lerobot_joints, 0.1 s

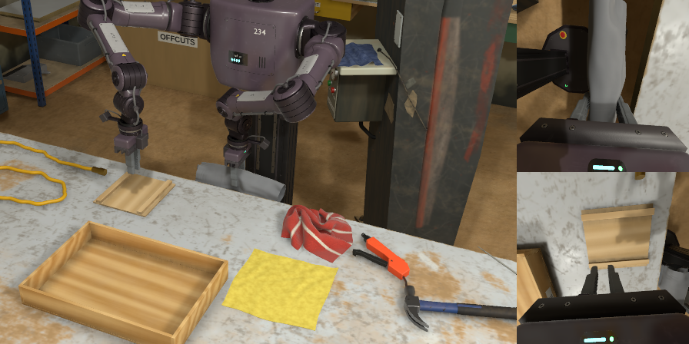R joints 107 45 -121 104 -69 7 58, 470 -221 131, 0 0 -100, -100 0 0, 18. L joints 79 3 -120 118 -68 -23 112, 216 3 7, 0 1 -100, 100 0 0, 45. Torso joints 759. Base. Camera 1833 669 1114, -80 -29 -53, -37 93 3
{"right_j1.pos": 106.8, "right_j2.pos": 44.6, "right_j3.pos": -120.6, "right_j4.pos": 104.4, "right_j5.pos": -69.2, "right_j6.pos": 6.8, "right_j7.pos": 58.0, "right_grip.pos": 16, "left_j1.pos": 79.5, "left_j2.pos": 3.2, "left_j3.pos": -119.8, "left_j4.pos": 117.6, "left_j5.pos": -67.6, "left_j6.pos": -23.0, "left_j7.pos": 112.5, "left_grip.pos": 40, "t1.pos": 758.8, "forward.pos": 0.0, "left.pos": 0.0, "turn_left.pos": 0.0}

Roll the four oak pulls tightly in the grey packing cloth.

{"right_j1.pos": 106.8, "right_j2.pos": 44.6, "right_j3.pos": -120.6, "right_j4.pos": 104.4, "right_j5.pos": -69.2, "right_j6.pos": 6.8, "right_j7.pos": 58.0, "right_grip.pos": 16, "left_j1.pos": 79.9, "left_j2.pos": 3.8, "left_j3.pos": -119.4, "left_j4.pos": 116.8, "left_j5.pos": -67.3, "left_j6.pos": -22.2, "left_j7.pos": 111.0, "left_grip.pos": 38, "t1.pos": 758.8, "forward.pos": 0.0, "left.pos": 0.0, "turn_left.pos": 0.0}
